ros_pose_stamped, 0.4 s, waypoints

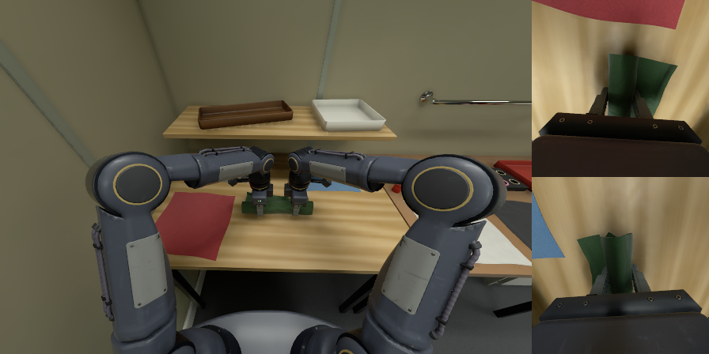R 472 -109 16, 0 0 -100, -100 3 0, 38. L 473 20 15, 0 0 -100, 100 -3 0, 41. Base. Head 0 42. Camera 56 0 549, 74 0 -67, 0 -100 0
right_pose: {position: {x: 0.4718, y: -0.1086, z: 0.0156}, orientation: {x: 0.698, y: -0.716, z: -0.001, w: 0.001}}
right_gripper: {position: 0.0378}
left_pose: {position: {x: 0.4734, y: 0.0200, z: 0.0150}, orientation: {x: -0.716, y: -0.698, z: -0.001, w: 0.000}}
left_gripper: {position: 0.0413}
base: {forward: 0.0000, left: 0.0000, turn_left: 0.000}
head: {pan: -0.001, tilt: 0.735}

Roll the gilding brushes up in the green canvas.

right_pose: {position: {x: 0.4729, y: -0.1088, z: 0.0139}, orientation: {x: 0.698, y: -0.716, z: -0.010, w: 0.010}}
right_gripper: {position: 0.0418}
left_pose: {position: {x: 0.4732, y: 0.0199, z: 0.0143}, orientation: {x: -0.718, y: -0.696, z: 0.000, w: 0.001}}
left_gripper: {position: 0.0389}
head: {pan: -0.001, tilt: 0.736}
